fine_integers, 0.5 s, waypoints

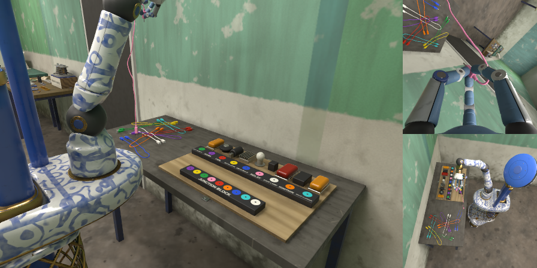R 441 232 634, 2 79 -62, -7 62 78, 7, tips 0 -9 145, 12 4 146, -12 5 146. Base. Camera -210 -762 558, 65 66 -37, 71 -70 1
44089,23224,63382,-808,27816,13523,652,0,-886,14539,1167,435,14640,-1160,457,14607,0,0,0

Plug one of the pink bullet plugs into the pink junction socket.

44220,23257,65186,-132,28020,14162,0,0,-6,14059,-436,-265,13776,427,-260,13702,-1,10,1
